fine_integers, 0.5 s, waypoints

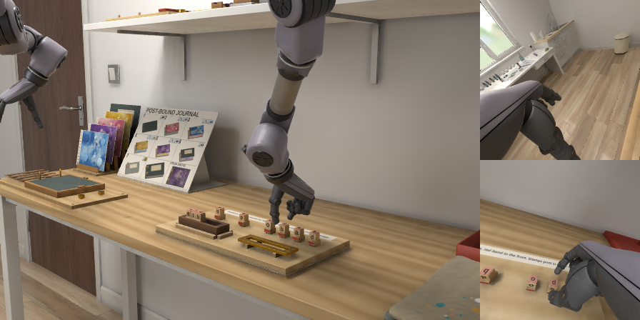R 115 -444 71, 29 9 -95, 27 -96 -1, 18, tips 15 24 125, 22 69 126, 5 44 74, -11 40 66, -27 38 59. L 578 177 257, 16 -2 -99, -1 -100 2, 96, tips 15 12 123, 26 -105 124, 5 -106 125, -16 -106 122, -40 -102 103. Camera -960 -29 406, 95 -27 -17, -27 -96 0
11493,-44438,7075,-30266,-4057,-4655,1770,1508,2350,12450,2241,6883,12588,500,4356,7417,-1132,4023,6593,-2708,3780,5941,57780,17728,25692,31120,-73,2498,9600,1501,1196,12309,2592,-10541,12444,500,-10618,12530,-1612,-10641,12165,-3973,-10203,10318

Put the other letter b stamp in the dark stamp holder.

11749,-44922,5012,-30268,-4055,-4652,400,1513,3218,12451,2191,5754,12593,500,4357,7428,-1140,4041,6579,-2710,3778,5950,57786,17732,25699,31120,-63,2499,9600,1500,1195,12310,2592,-10540,12445,500,-10616,12531,-1612,-10642,12165,-3972,-10202,10318
